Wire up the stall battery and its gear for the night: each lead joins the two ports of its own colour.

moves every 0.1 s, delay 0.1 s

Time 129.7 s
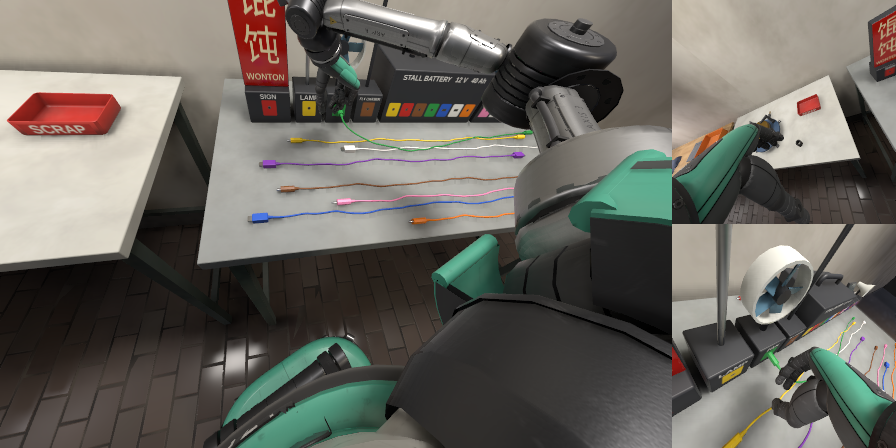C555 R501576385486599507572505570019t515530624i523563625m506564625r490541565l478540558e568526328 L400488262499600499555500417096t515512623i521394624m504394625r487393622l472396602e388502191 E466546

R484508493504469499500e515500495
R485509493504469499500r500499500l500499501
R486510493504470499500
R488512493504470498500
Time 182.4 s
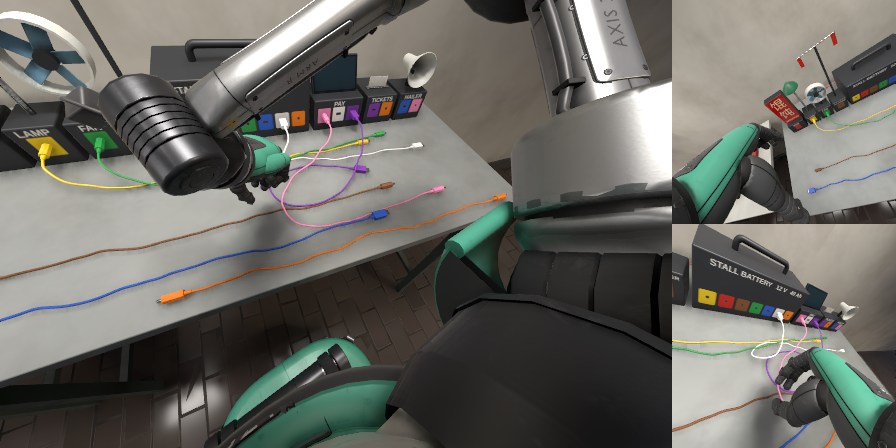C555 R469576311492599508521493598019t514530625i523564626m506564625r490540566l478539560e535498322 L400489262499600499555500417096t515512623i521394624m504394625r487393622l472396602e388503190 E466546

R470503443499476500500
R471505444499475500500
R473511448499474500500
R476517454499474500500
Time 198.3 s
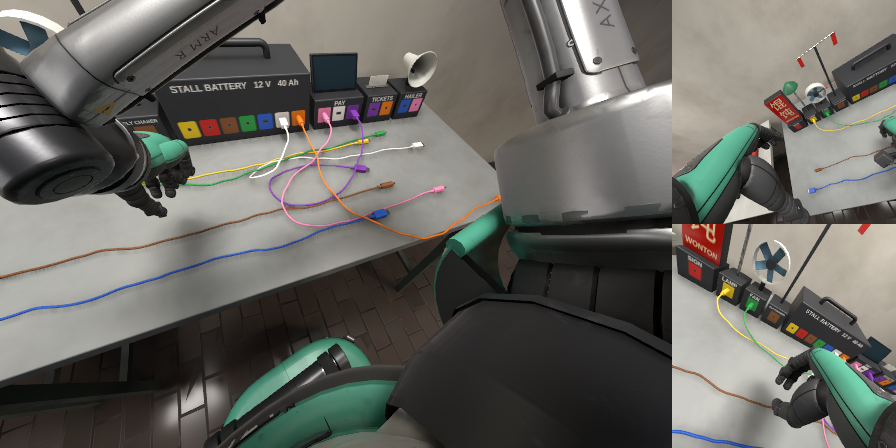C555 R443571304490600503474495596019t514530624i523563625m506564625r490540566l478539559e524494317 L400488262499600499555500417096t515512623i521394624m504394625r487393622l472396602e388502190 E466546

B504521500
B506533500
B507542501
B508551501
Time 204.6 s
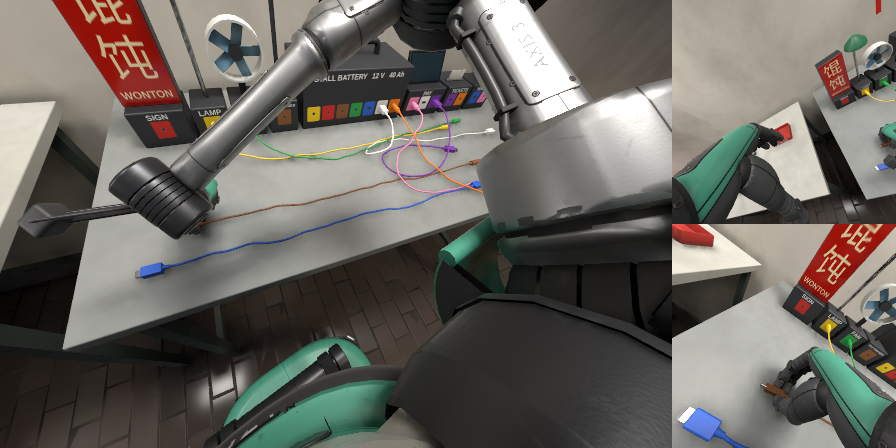C555 R443595309490599501459494591007t515534624i523557625m507556625r490540560l479540554e523506323 L400488262499600500555500417096t515512623i521394624m504394625r487393622l472396602e388502190 E466546

R502489501500509501500
R502476502500516502500t502515495i498491497m499493497l500501498
R503464503500523502500t502512496i499492497m499495497r499501498
R506459505500527502500t502513496m499494497l500501499e497481490
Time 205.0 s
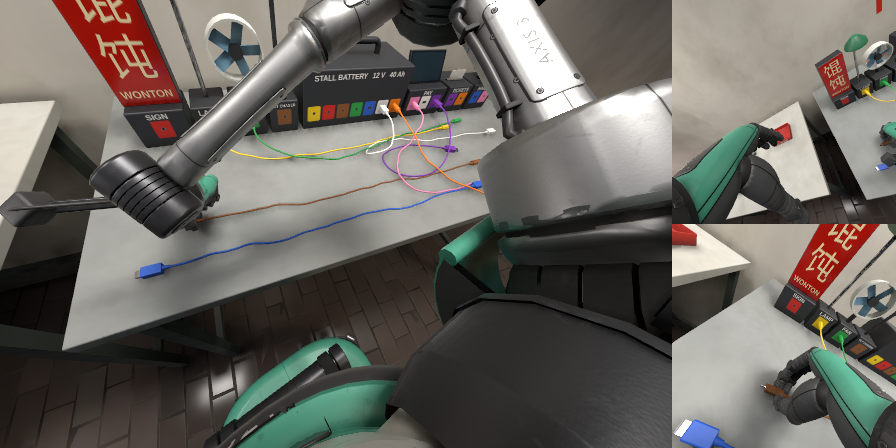C555 R444589310488599503475494597007t514535624i523557625m506556625r491541557l479541552e523502321 L400488262499600499555500417096t515512623i521394624m504394625r487393622l472396602e388502190 E466546

R510460509500529502500t502515496i498491497m499493497r499501499
R515464515500530502500t502517494i498490496r500502499
R520470521500530502500t503518494m500492497
R526475527500530503500m500492496
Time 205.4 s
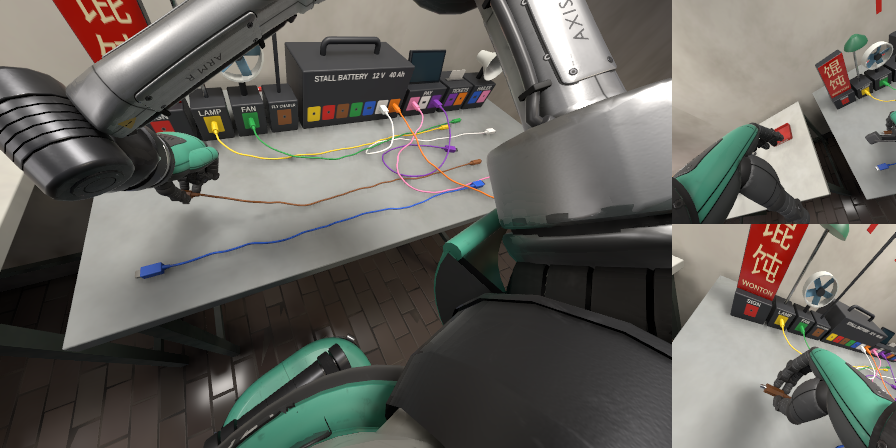C555 R449573315487599508516494598007t514535624i524556625m506556625r490543556l478542551e524497319 L400488262499600499555500417096t515512623i521394624m504394625r487393622l472396602e388502190 E466546

R531481532499530503500t503519494m500491496
R535489537497530503500
R538497541496530503500
R540506544495528504500
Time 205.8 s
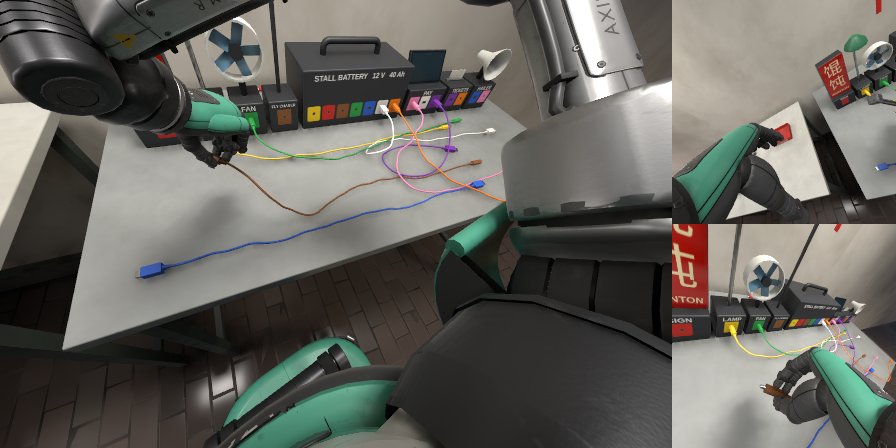C555 R462566329487598512556498583006t514535624i524556625m506556625r490543556l478542551e535497322 L400488262499600500555500417096t515512623i521394624m504394625r487393622l472396602e388502190 E466546

R541513545493526505500e535512510
R542518545492524505500
R541520544492524505500
R535524541492525505500
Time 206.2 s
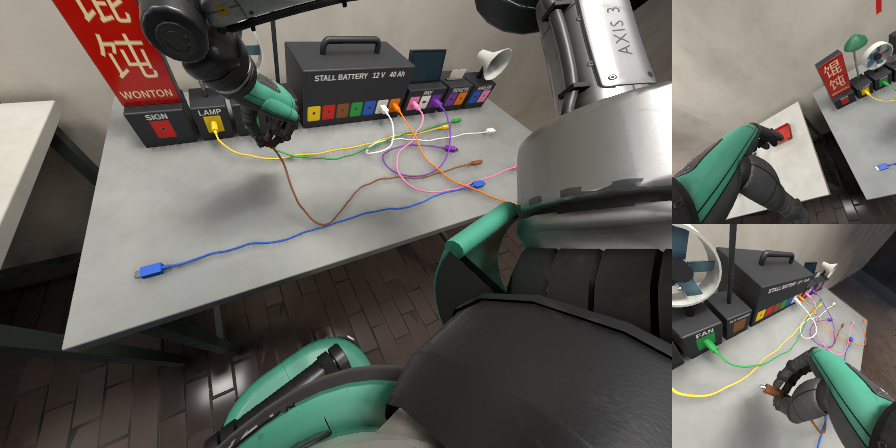C555 R479572347483598507582510556006t514535625i524556625m506556625r490543556l478542551e549504326 L400488262499600499555500417096t515512623i521394624m504394625r487393622l472396602e388502190 E466546

R525528537492526506500
R513528530493521505500
R502523522495514503500
R496514514498507502500
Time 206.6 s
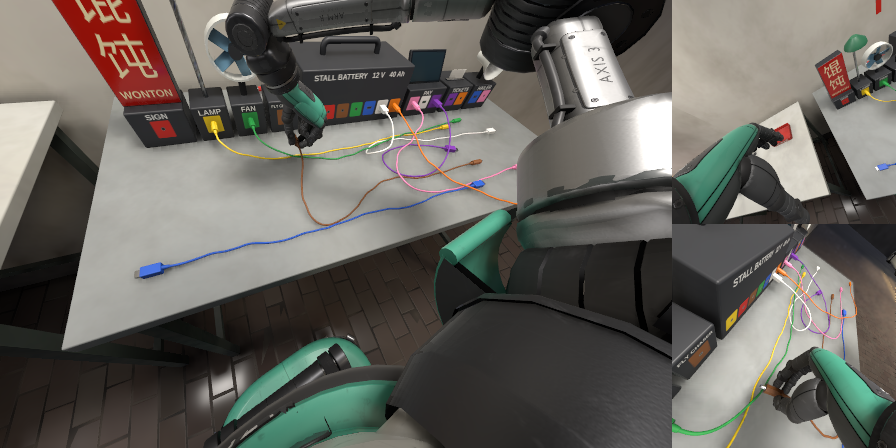C555 R488583361478597502595521525006t514535625i524556625m506556625r490543556l478542551e551511328 L400488262499600499555500417096t515512623i521394624m504394625r487393622l472396602e388502190 E466546

hold
R499501501
hold
hold
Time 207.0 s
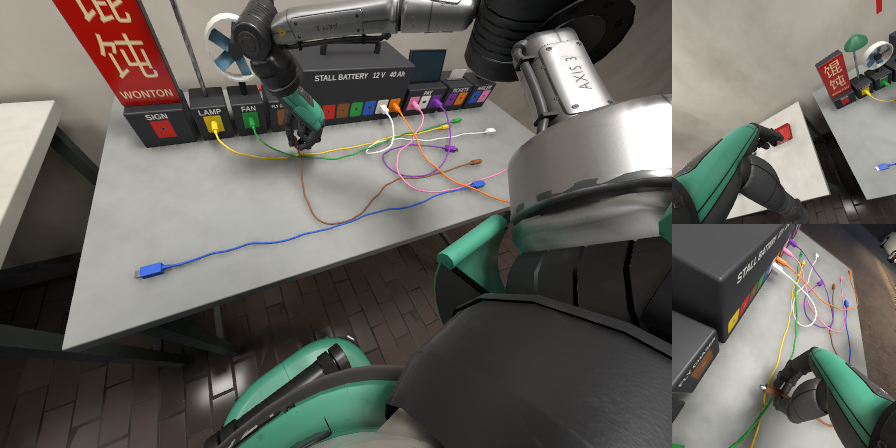C555 R486586364477597502595522521006t514535625i524556625m506556625r490543556l478542551e550513329 L400488262499600499555500417096t515512623i521394624m504394625r487393622l472396602e388502190 E466546

hold
R496499509
R493498519
R491499524501499500500
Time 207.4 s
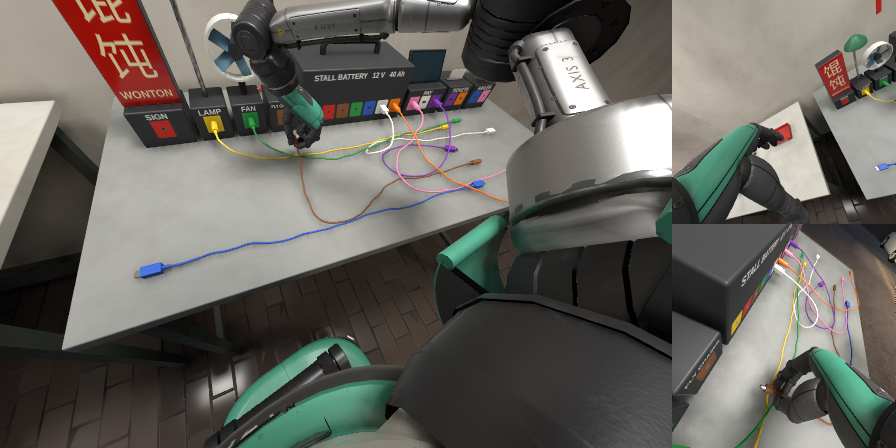C555 R485586368477597502595522521006t514535625i524556625m506556625r490543556l478542551e547513329 L400488262499600499555500417096t515512623i521394624m504394625r487393622l472396602e388502190 E466546

R491500524
R490499524
R491498523
R492499520
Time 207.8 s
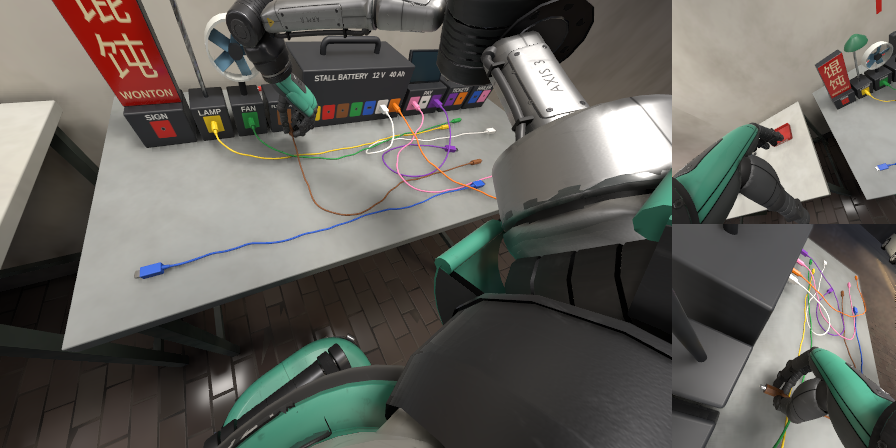C555 R481585378477597502595522522006t514535625i524556625m506556625r490543556l478542551e540515329 L400488262499600499555500417096t515512623i521394624m504394625r487393622l472396602e388502190 E466546

R493499516
R495500512
R496499509
R498499506
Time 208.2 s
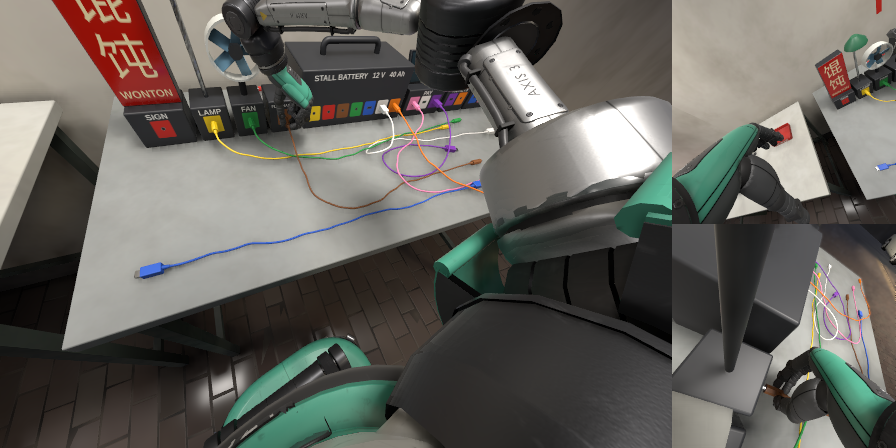C555 R479585383477597503595522522006t514535625i524556625m506556625r490543556l478542551e534517329 L400488262499600499555500417096t515512623i521394624m504394625r487393622l472396602e388502190 E466546

R498498503
R498498503
R497499504
R498499504501500500500
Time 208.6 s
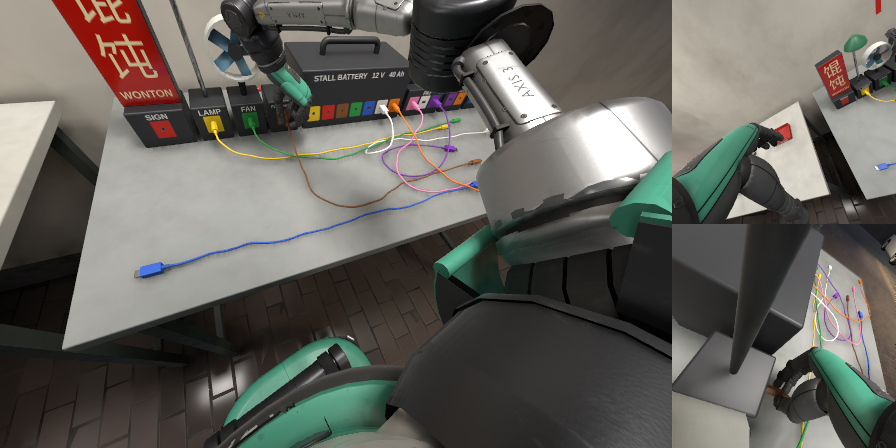C555 R478585384477597502595522522006t514535624i524556625m506556625r490543556l478542551e533518329 L400488262499600500555500417096t515512623i521394624m504394625r487393622l472396602e388502190 E466546

hold
hold
hold
R497499504t504524490i497487495m499488494
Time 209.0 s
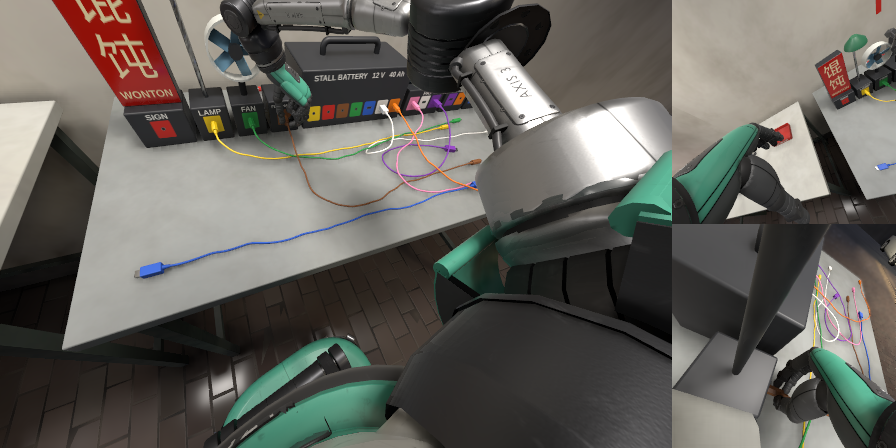C555 R478585384478597503595521522006t514535624i524556625m506556625r490543556l478542551e533518329 L400488262499600500555500417096t515512623i521394624m504394625r487393622l472396602e388502190 E466546

R496499505t504526490i496486495m499487494
R495499506
R495499507m500487493
R495500507
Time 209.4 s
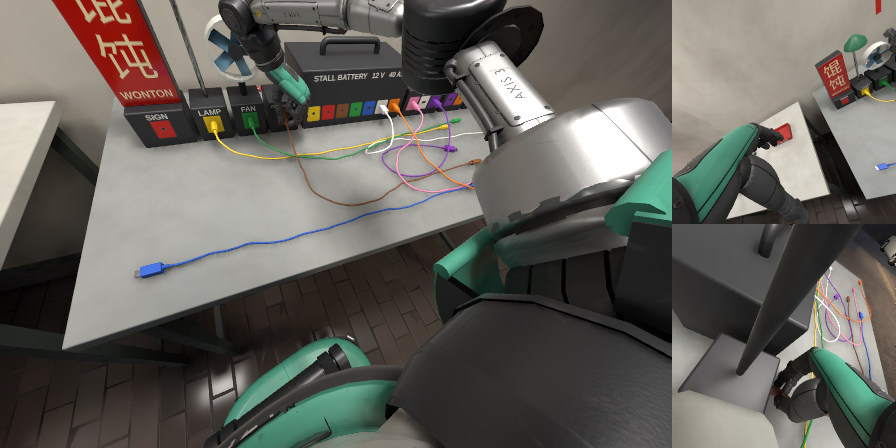C555 R477585386478597502595521522005t513536624i523557626m506556626r490543556l478542551e530519329 L400488262499600500555500417096t515512623i521394624m504394625r487393622l472396602e388502190 E466546

R495500508t505524490i498484493
Rt505524489i498485494
hold
hold
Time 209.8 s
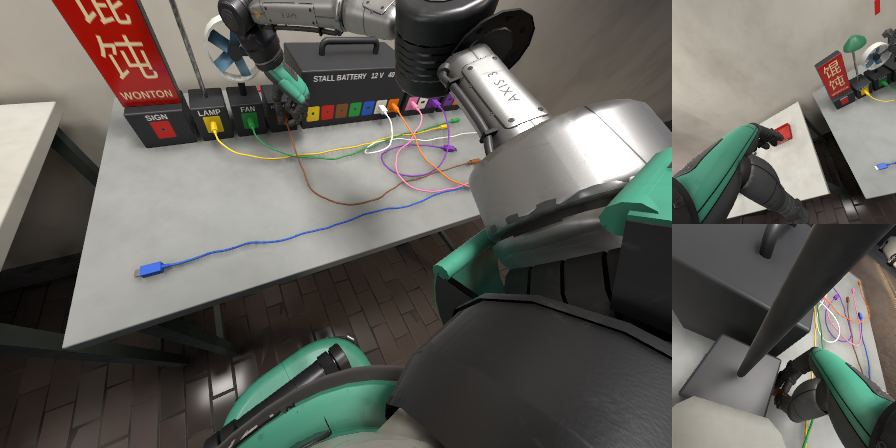C555 R477585387478598502595521521005t513537624i524557626m507557626r490543556l478542551e529519329 L400488262499600500555500417096t515512623i521394624m504394625r487393622l472396602e387502191 E466546

R499499501t504519493i498489496m499489495
R502499496t501506499i499496499m499496499e511490501
R502499495t499499500i500501500m500501500e509492501
R501498496t499499500m500502500
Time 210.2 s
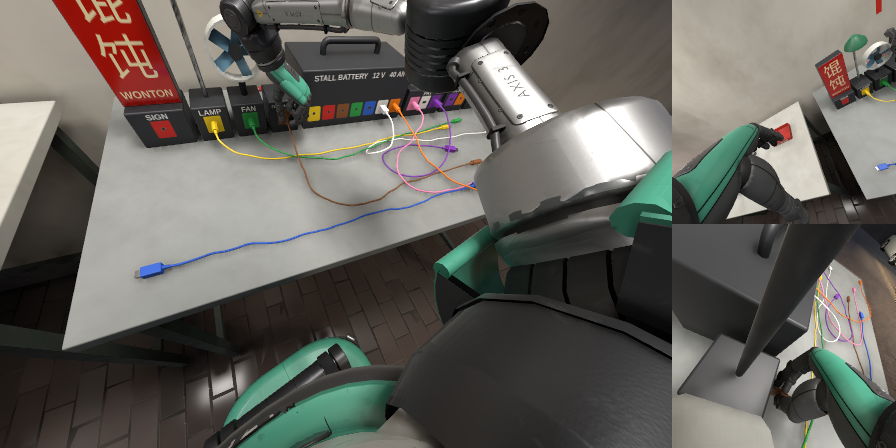C555 R478585385477597503595521522007t514535625i524558626m507558626r490543556l478542551e533517328 L400488262499600499555500417096t515512623i521394624m504394625r487393622l472396602e388502190 E466546

R501494495t499499500i500502500m500502500
R502488493t499498500i500502500m500502500
R504481484500498500500t500495500i499506499m500505500r500499501l500499501
R505478473500496500500t501493500i500507499m500507499r500499502l500500503
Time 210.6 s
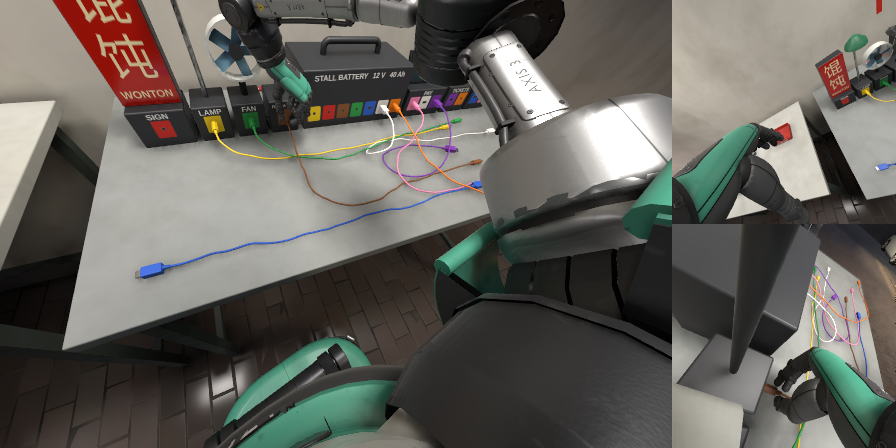C555 R479581381477597503595522523013t513533624i524561626m507561626r490543556l478542551e536514328 L400488262499600499555500417096t515512623i521394624m504394625r487393622l472396602e388502190 E466546

R498480457502489499500i500505499r500498506l500499504
R488486444503481498500t502497500m499503500r500499504l501497504
R478493438504475497500m499500500r500497504l501498505
R473499438504472497500r500499505l500500503e496486495
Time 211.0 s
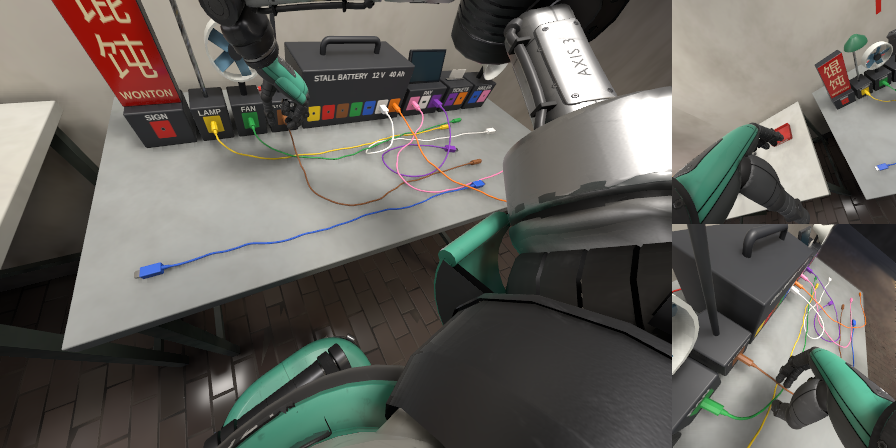C555 R475575361478598502587518546023t515528624i524566625m506566625r490541561l479539556e543507327 L400488262499600499555500417096t515512623i521394624m504394625r487393622l472396602e388502190 E466546

R471502438504471497500l500500503e489486494
R471503438504471497500
R471504438503471497500
R471502440503471498500r500500501l501500501
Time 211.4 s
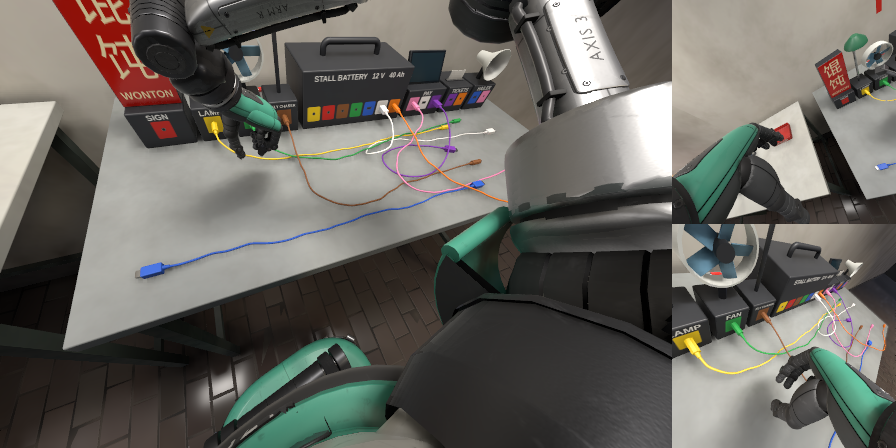C555 R463576335482598500561511578023t515528624i524566625m506566625r490540565l478539559e537502324 L400488262499600499555500417096t515512623i521394624m504394625r487393622l472396602e388502190 E466546

R471502440504471498500
R471503439504471498500
R471504439504471498500e466491485
R472506440504470498500
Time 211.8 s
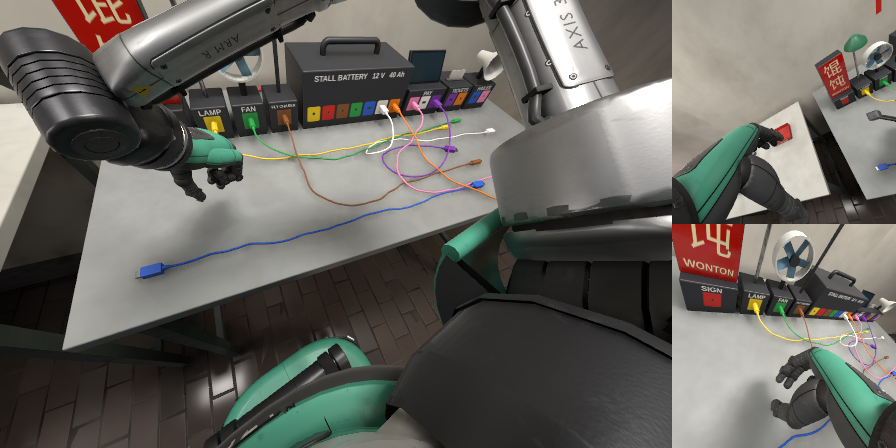C555 R451577310486599499524504597023t515528624i524566625m506566625r490540566l479539560e523499320 L400488262499600499555500417096t515512623i521394624m504394625r487393622l472396602e388502190 E466546

R475511446505470498500
R478517454504470498500
R483520466503474498500
R489519478503480498500
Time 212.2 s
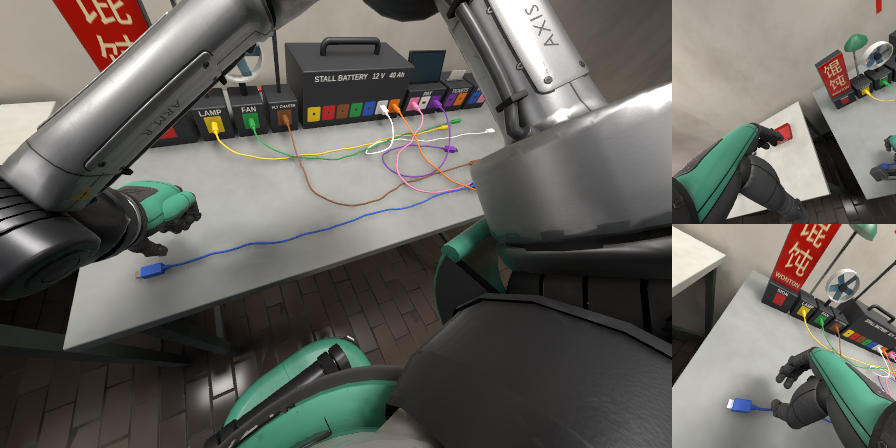C555 R442584290490599500483498598023t515528624i524566625m506566625r490540566l479539560e511500314 L400489262499600499555500417096t515512623i521394624m504394625r487393622l472396602e388502190 E466546

R495512490502489500500
R499504497500496500500
hold
hold
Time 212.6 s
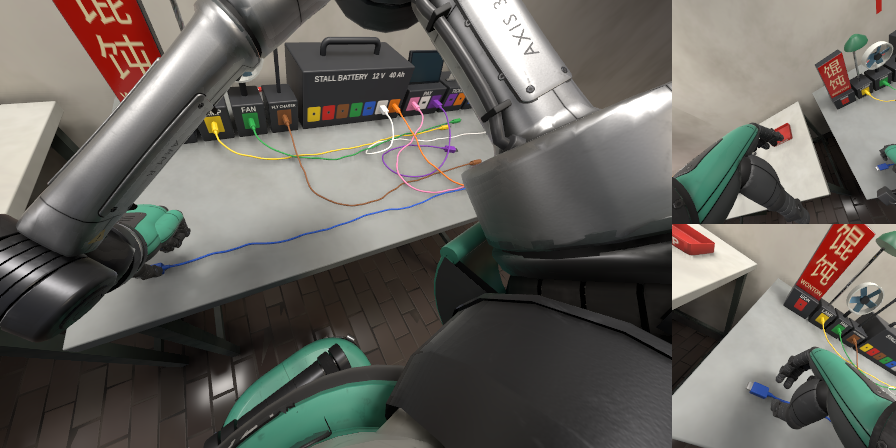C555 R440587287491600500473497596023t515528624i524566625m506566625r490540566l479539560e509501313 L400488262499600499555500417096t515512623i521394624m504394625r487393622l472396602e388502190 E466546

hold
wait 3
R500499501
hold
hold
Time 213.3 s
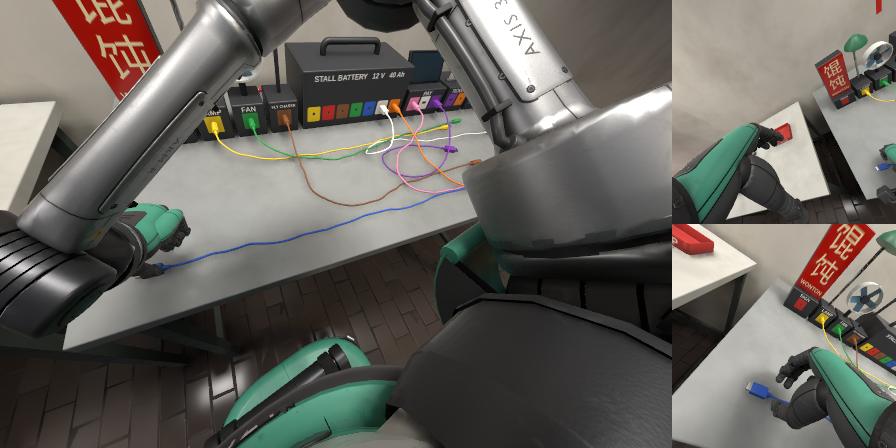C555 R440586288490600500473497596023t515528624i524566625m506566625r490540566l479539560e509501313 L400488262499600499555500417096t515512623i521394624m504394625r487393622l472396602e388502190 E466546

hold
R495511500500495501500
R490522500500490502500
R491524499499492501500
R494517500500496500500
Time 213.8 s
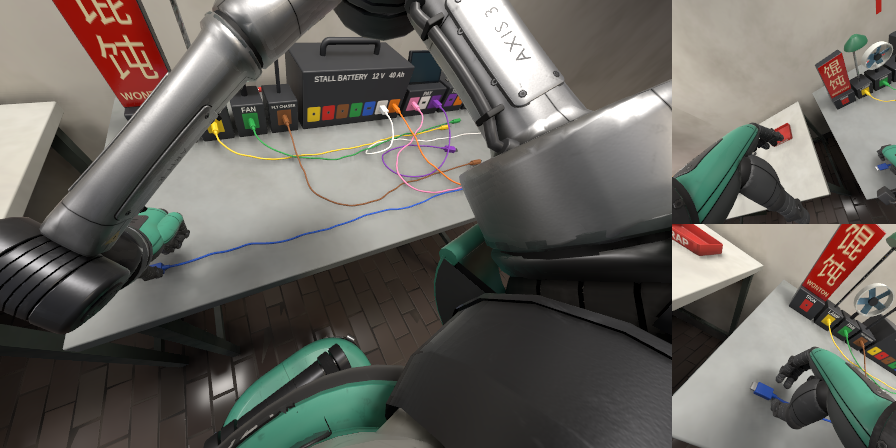C555 R438592288489599499465497594023t515528624i524566625m506566625r490540566l479539560e508504314 L400488262499600499555500417096t515512623i521394624m504394625r487393622l472396602e388502190 E466546

R498509500500499500500
hold
R501503500
hold
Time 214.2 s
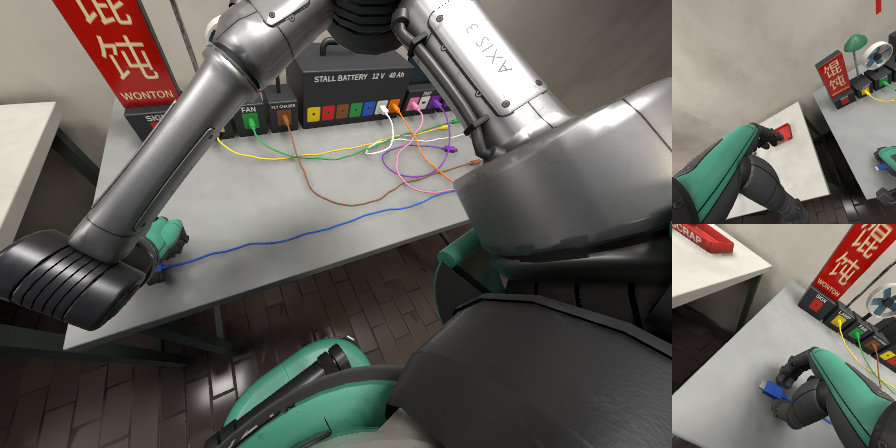C555 R437595288489599499463497593023t514528624i524566625m506566625r490540566l479539560e507505314 L400488262499600500555500417096t515512623i521394624m504394625r487393622l472396602e388502190 E466546

Rt501502500i500498500m500498500
Rt501504500i500496500m500496500
Ri500496500
Rt500504500i500495500m500496500
Rt500505500i500495500m500496500
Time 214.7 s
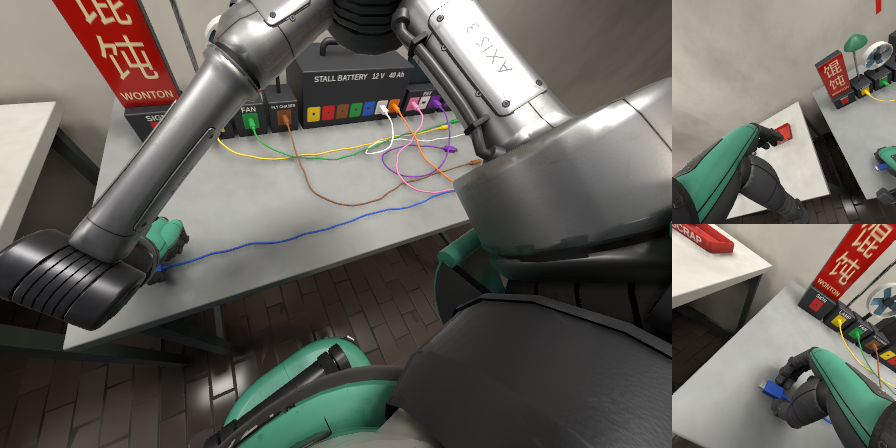C555 R437595288489599499463497593018t515529624i524562625m506562625r490540566l479539560e507505314 L400488262499600500555500417096t515512623i521394624m504394625r487393622l472396602e388502190 E466546

Ri500495500m500496500
Rt501501500i499500500m500496500
Rm500496501
Rm500496500
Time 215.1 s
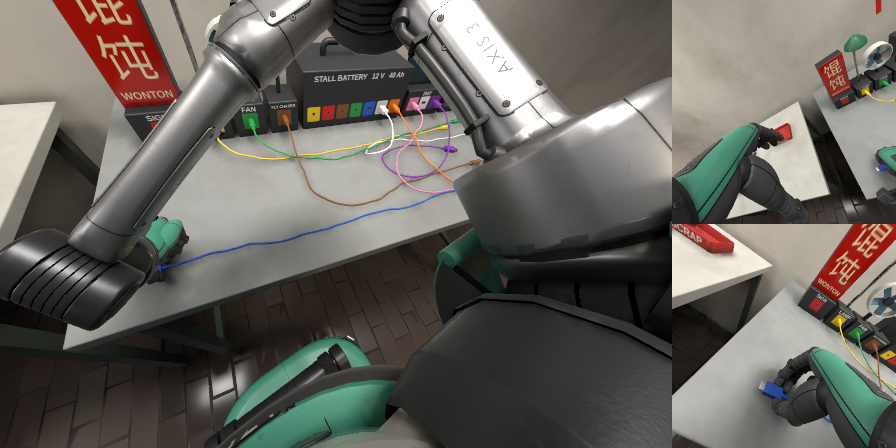C555 R437595288489599498463498593014t514530625i524560626m506558625r490540566l479539560e507505314 L400488262499600500555500417096t515512623i521394624m504394625r487393622l472396602e388502190 E466546

Rm500495500
Rm500495500
Rm500498500
Rt501513497i500495499m500497498r500500499l500500499
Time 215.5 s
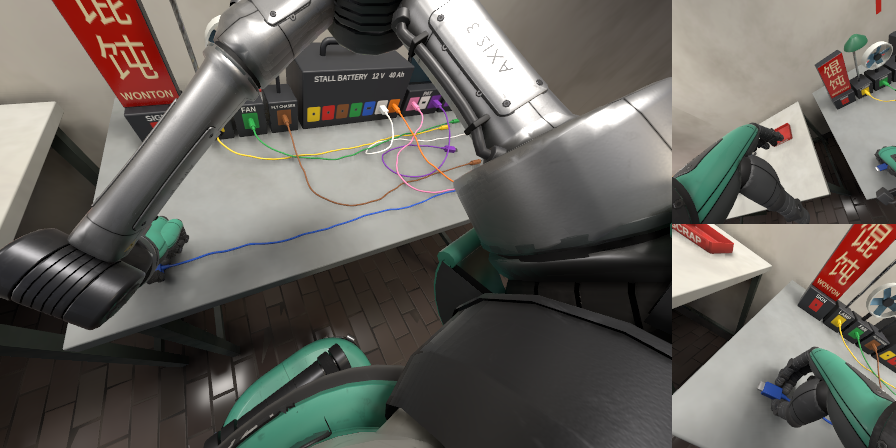C555 R437595288489599499463497593014t515528625i523561625m506554625r490540566l479539560e507505314 L400488262499600499555500417096t515512623i521394624m504394625r487393622l472396602e388502190 E466546

Rt502522493i499491497m499493496r500500497l500500497
Rt503529489i498488495m499490494
Ri498488495m499489494r500500497
Rr500500497l501501498
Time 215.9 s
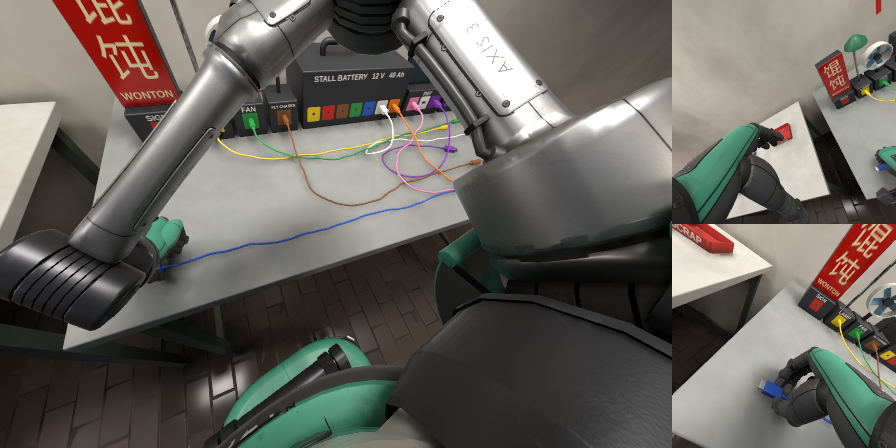C555 R437595288489599499463497593009t515532624i523559625m506554624r490540563l479539557e507505314 L400488262499600500555500417096t515512623i521394624m504394625r487393622l472396602e388502190 E466546

Rl501501498
Rr500500497l501501498
R500501500500501500500r500500497l500500498
R501492500500504501500
R503480501500509501500r500501497l500500498
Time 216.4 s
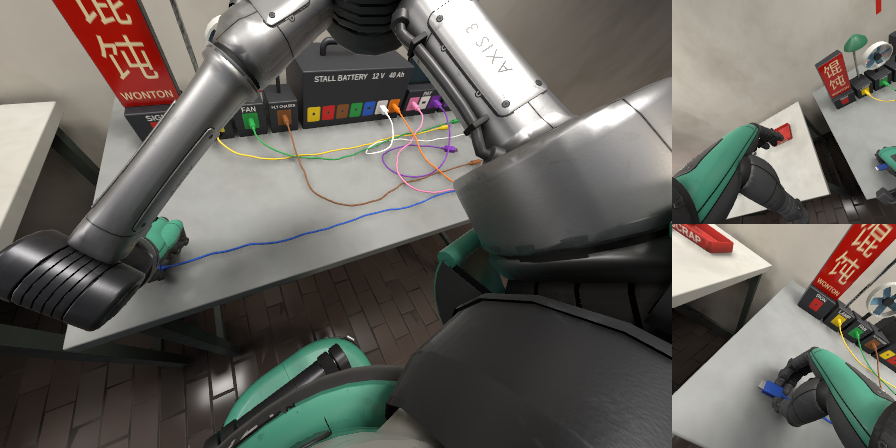C555 R437594288489599499465497594009t515532624i523559625m506554624r490540559l479540554e507505314 L400488262499600499555500417096t515512623i521394624m504394625r487393622l472396602e388502190 E466546

R506464504500516501500
R511455508501522502500
R523454517501526502500r499501499l500501499
R535460527500528502500
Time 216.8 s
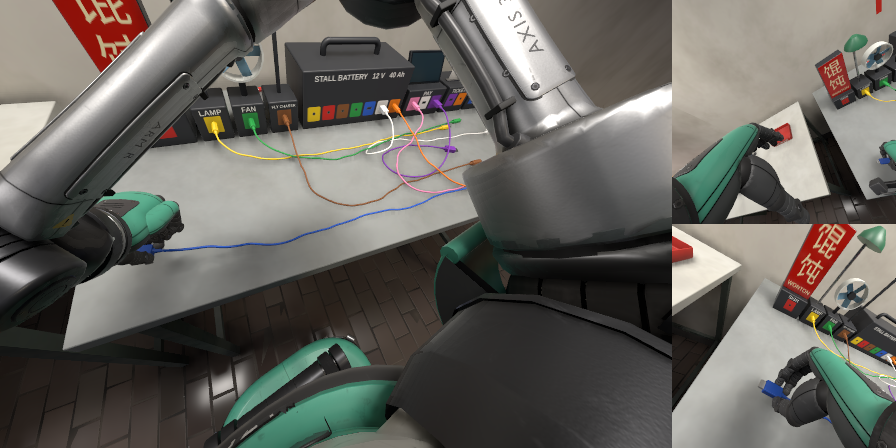C555 R442578292486599503493496600009t515532624i523559625m506554624r490541557l479541552e512498313 L400488262499600500555500417096t515512623i521394624m504394625r487393622l472396602e388502190 E466546

R544471537500527502500e539486512
R548481541500525501500r500502499l500501499e544489513
R550486543500524501500
R550488543501524501500
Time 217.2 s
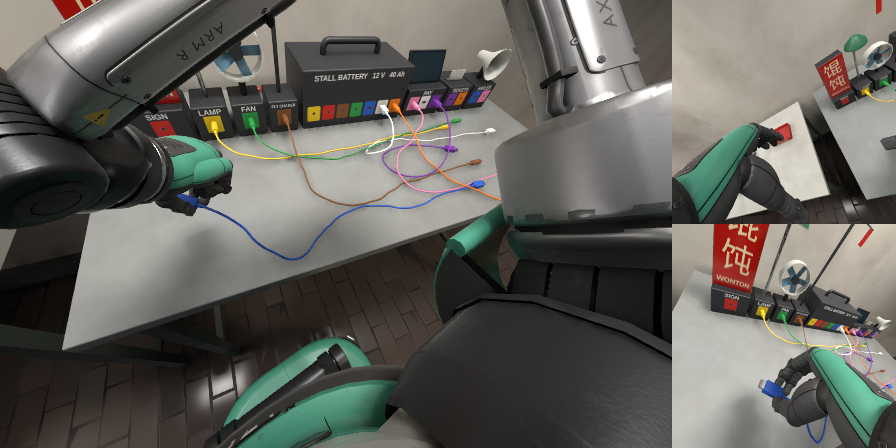C555 R460568308485599508529496596009t515532624i523559625m506554624r490543556l478542551e529494318 L400488262499600499555500417096t515512623i521394624m504394625r487393622l472396602e388502190 E466546

R551490543501523501500
R551492542500522501500
R551496543500520500500e551505504
R551500544500519499500
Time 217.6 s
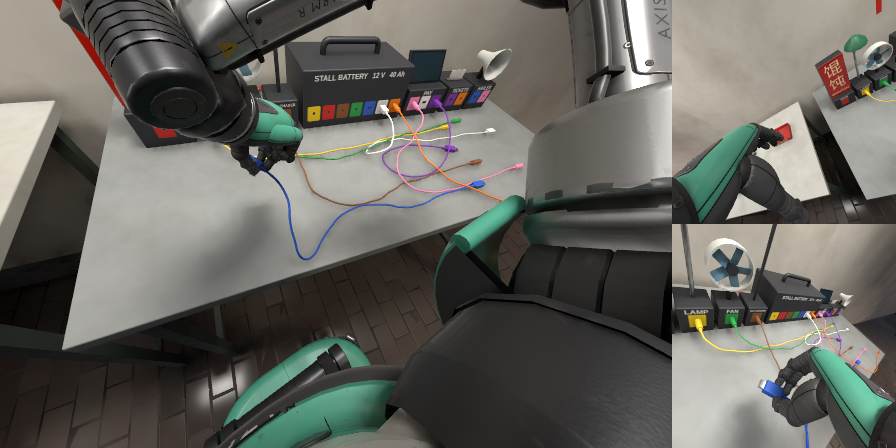C555 R481565326487598513557497582009t515532624i523559625m506554624r490543556l478542551e550496322 L400488262499600500555500417096t515512623i521394624m504394625r487393622l472396602e388502190 E466546

R550504544500516499500
R550508543500515499500
R551510543500514498500
R551510544499513498500e539518493
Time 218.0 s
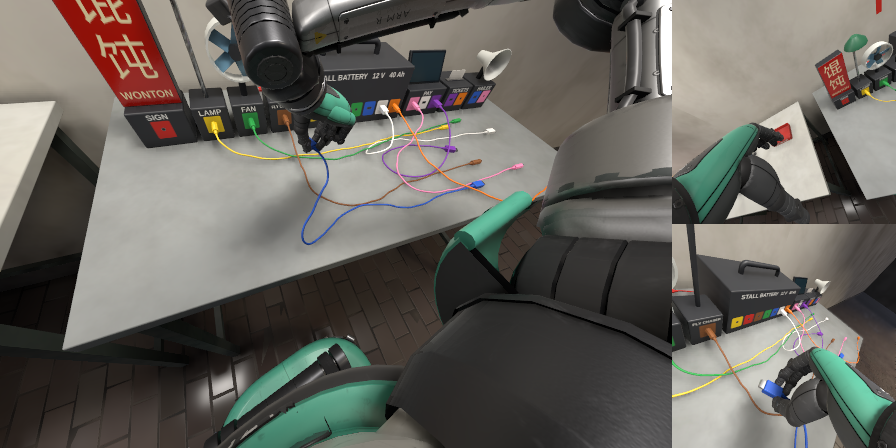C555 R501568343491599515573497568009t515532624i523559625m506554624r490543556l478542551e570503322 L400488262499600499555500417096t515512623i521394624m504394625r487393622l472396602e388502190 E466546

R550510544499513498500
R550510544500513498500
R550510544500514498500
R550511544500514498500
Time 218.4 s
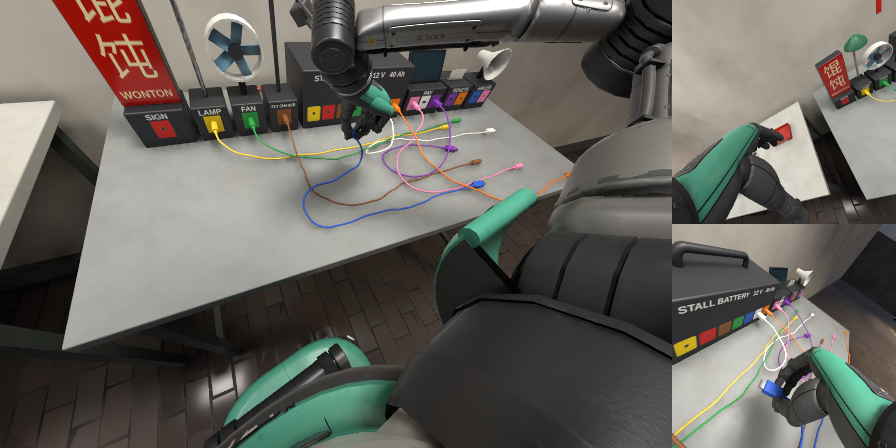C555 R522571361496599514585496553009t515532624i523559625m506554624r490543556l478542551e583511318 L400488262499600500555500417096t515512623i521394624m504394625r487393622l472396602e388502190 E466546

R550511543500513498500
R549512543500513498500e512522498
R541518541500515498500
R531525538500516498500
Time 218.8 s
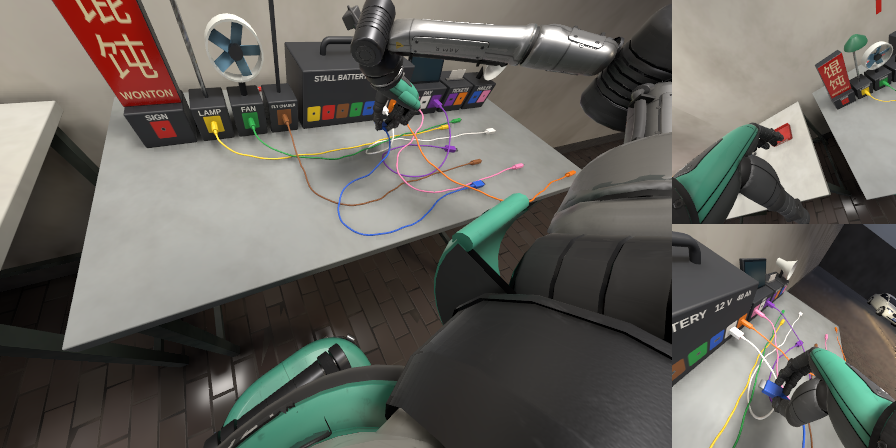C555 R541577379501599513593495536009t515532624i523559625m506554624r490543556l478542551e587519317 L400488262499600500555500417096t515512623i521394624m504394625r487393622l472396602e388502190 E466546

R514524531500512498500
R501520522500507499500
R496511511
R498504503
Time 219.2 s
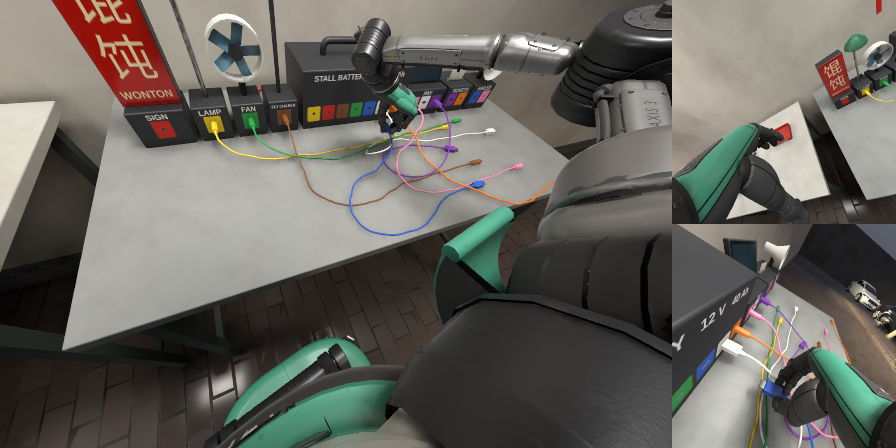C555 R544586388504599512597493524009t515532624i523559625m506554624r490543556l478542551e580519322 L400488262499600499555500417096t515512623i521394624m504394625r487393622l472396602e388502190 E466546

R500500500501500500500
hold
hold
hold
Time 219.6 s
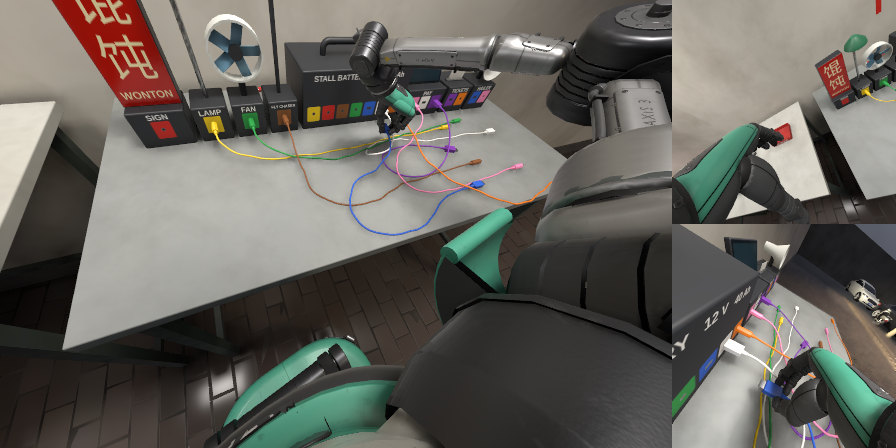C555 R544586388504599513597493524009t515532624i523559625m506554624r490543556l478542551e580519322 L400488262499600499555500417096t515512623i521394624m504394625r487393622l472396602e388502190 E466546

R497499509500499500500
R493499517500498500500
R491499521500498499500
R491500522500498499500
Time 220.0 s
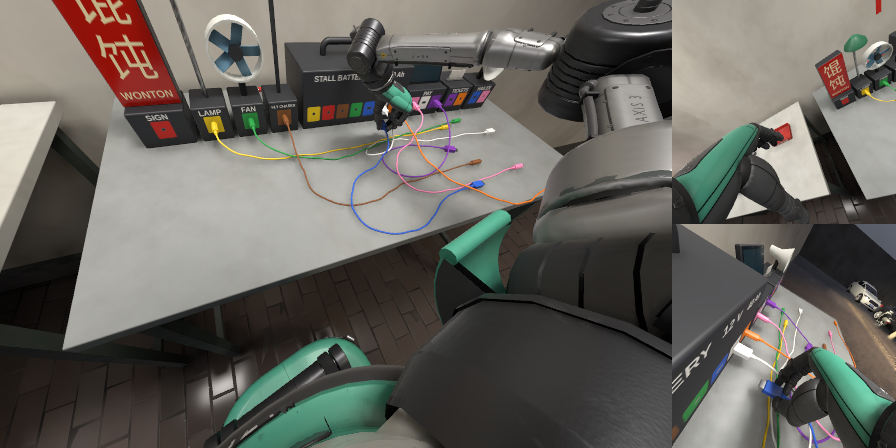C555 R542586394504599513596493526009t515532624i523559625m506554624r490543556l478542551e575518324 L400488262499600499555500417096t515512623i521394624m504394625r487393622l472396602e388502190 E466546

R492499522500497500500
R492499521e484507507
R493499518e486506505
R494500515
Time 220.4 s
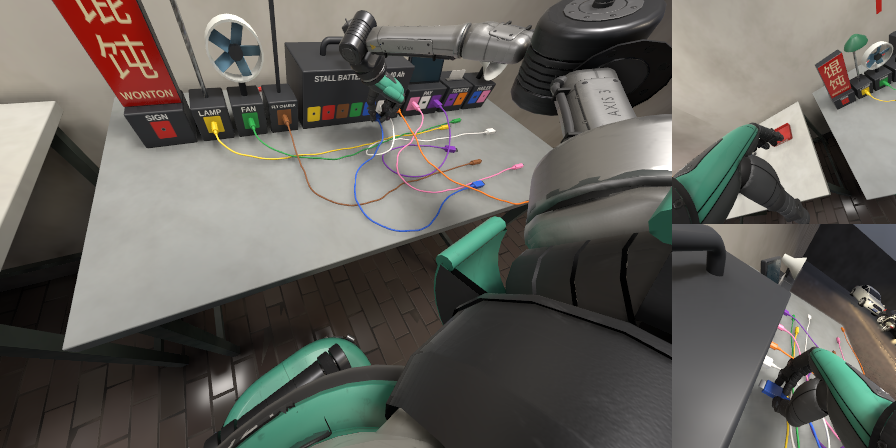C555 R539586403504599512596493529009t515532624i523559625m506554624r490543556l478542551e568520327 L400488262499600499555500417096t515512623i521394624m504394625r487393622l472396602e388502190 E466546

R495499512
R496499508
R497498505
R498498503
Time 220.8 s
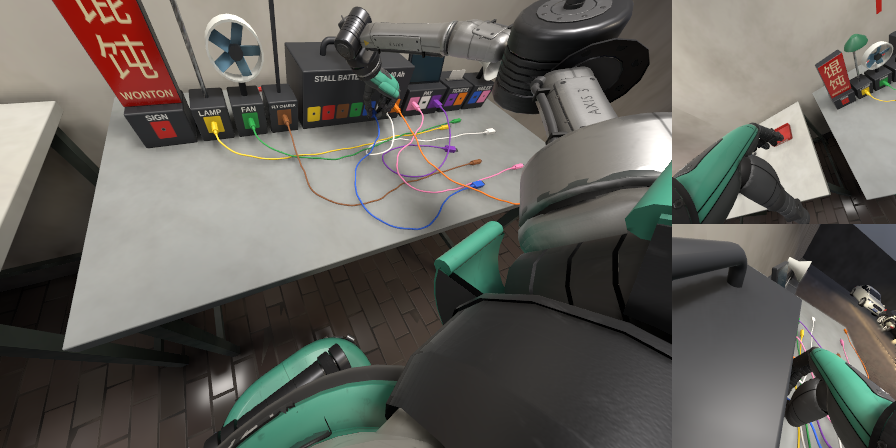C555 R537585406504599513596492529009t515532624i523559625m506554624r490543556l478542551e563520328 L400488262499600499555500417096t515512623i521394624m504394625r487393622l472396602e388502190 E466546

R498499504
R497500504
R497499504501499500500
R498499503
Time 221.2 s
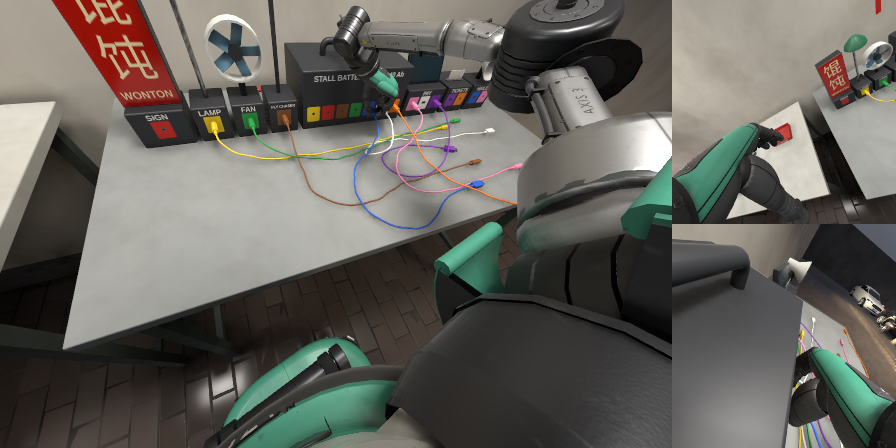C555 R536585407504599512595492529009t514532624i523559625m506554624r490543556l478542551e562521329 L400488262499600500555500417096t515512623i521394624m504394625r487393622l472396602e388502190 E466546

hold
hold
R496499505
R494499507
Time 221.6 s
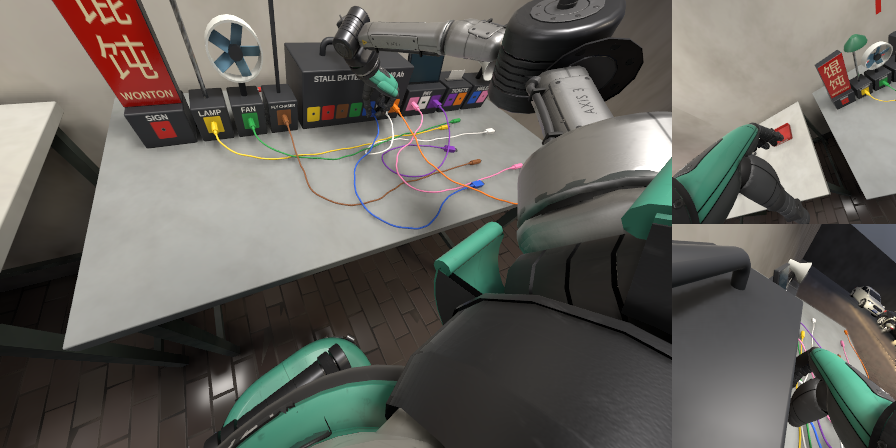C555 R536585407505599513595492529009t514532624i523559625m506554624r490543556l478542551e562521329 L400488262499600500555500417096t515512623i521394624m504394625r487393622l472396602e388502190 E466546

R492500509
R491500510
R490500511
R489499512
